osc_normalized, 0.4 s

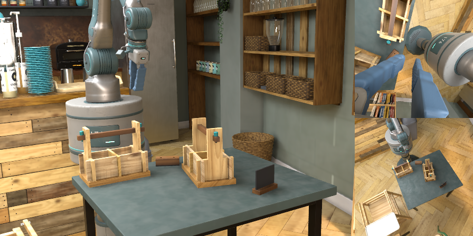R 338 157 306, -23 -11 -97, -88 -40 26, 23. Base. Camera 1869 233 481, -98 5 -19, 6 100 -3

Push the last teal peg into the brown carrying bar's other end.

done
